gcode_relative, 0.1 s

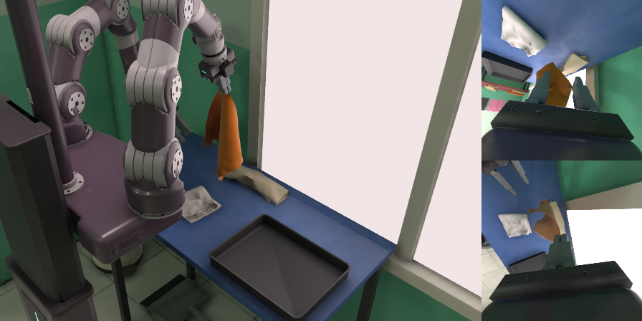R 473 13 378, 37 9 -92, 93 -3 37, 2. L 433 164 167, 28 -58 -77, 89 45 -1, 45. Base. Camera -444 -913 1041, 60 56 -58, 69 -72 1

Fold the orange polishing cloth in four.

T1 G91 G1 X0.0 Y0.0 Z0.0 A0.0 B0.0 C0.0 S4.8
T2 G91 G1 X-2.1 Y-7.7 Z-4.1 A0.8 B0.3 C3.5 S45.5
